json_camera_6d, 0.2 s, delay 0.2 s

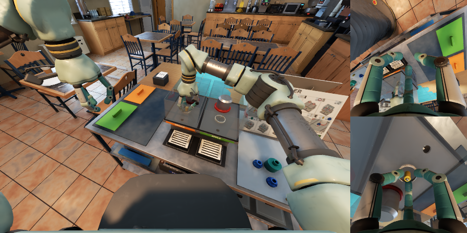R 59 -49 606, 1 72 70, -96 -19 21, 25, tips 0 -20 147, 18 11 147, -18 10 146. L -253 -44 387, 0 69 72, -93 -27 26, 30, tips 0 23 147, 20 -11 147, -20 -12 147. Base. Camera 612, 0 -69 -72
{"right": {"position": [0.059, -0.049, 0.606], "rotation": [-0.280, 0.672, -0.685, -0.960, -0.189, 0.207], "gripper": 0.025, "thumb": [0.000, -0.020, 0.147], "index": [0.018, 0.011, 0.147], "middle": [-0.018, 0.010, 0.146]}, "left": {"position": [-0.253, -0.044, 0.387], "rotation": [-0.373, 0.672, -0.640, -0.928, -0.269, 0.258], "gripper": 0.030, "thumb": [0.000, 0.023, 0.147], "index": [0.020, -0.011, 0.147], "middle": [-0.020, -0.012, 0.147]}, "base": [0.000, 0.000, 0.000]}

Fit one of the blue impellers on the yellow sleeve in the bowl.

{"right": {"position": [0.059, -0.075, 0.580], "rotation": [-0.280, 0.672, -0.685, -0.960, -0.189, 0.207], "gripper": 0.025, "thumb": [0.000, -0.021, 0.147], "index": [0.019, 0.011, 0.147], "middle": [-0.017, 0.010, 0.146]}, "left": {"position": [-0.253, -0.044, 0.387], "rotation": [-0.373, 0.671, -0.641, -0.928, -0.270, 0.257], "gripper": 0.030, "thumb": [0.000, 0.023, 0.147], "index": [0.020, -0.012, 0.147], "middle": [-0.020, -0.011, 0.147]}, "base": [0.000, 0.000, 0.000]}
